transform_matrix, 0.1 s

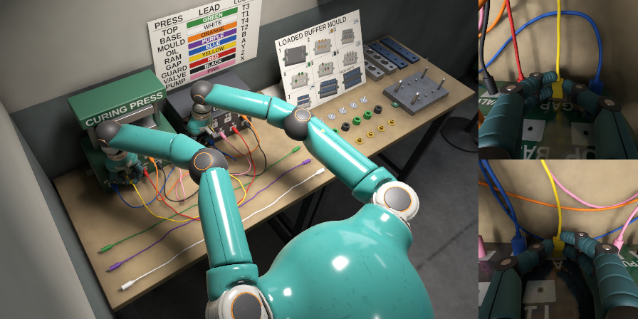R 659 -1 50, 1 10 -100, -13 99 10, 8, tips 0 -14 144, 12 10 146, -12 12 146. L 656 248 50, 5 -8 -100, 5 100 -8, 8, tips 0 13 144, 12 -9 146, -12 -14 146. Base. Camera -78 385 1025, 50 -38 -78, -56 -83 5
right matrix: -0.992 -0.128 0.005 0.659 -0.127 0.987 0.098 -0.001 -0.018 0.097 -0.995 0.050; gripper: 0.008; thumb: 0.000 -0.014 0.144; index: 0.012 0.010 0.146; middle: -0.012 0.012 0.146
left matrix: -0.998 0.048 0.049 0.656 0.044 0.996 -0.078 0.248 -0.052 -0.076 -0.996 0.050; gripper: 0.008; thumb: 0.000 0.013 0.144; index: 0.012 -0.009 0.146; middle: -0.012 -0.014 0.146
base: 0.000 0.000 0.000

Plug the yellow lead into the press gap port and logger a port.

right matrix: -0.992 -0.122 0.016 0.661 -0.120 0.988 0.099 -0.002 -0.028 0.096 -0.995 0.049; gripper: 0.000; thumb: 0.000 0.002 0.136; index: 0.012 -0.002 0.140; middle: -0.012 -0.001 0.141
left matrix: -0.997 0.051 0.059 0.657 0.046 0.996 -0.076 0.248 -0.063 -0.073 -0.995 0.051; gripper: 0.000; thumb: 0.000 -0.004 0.136; index: 0.012 0.004 0.140; middle: -0.012 -0.001 0.140
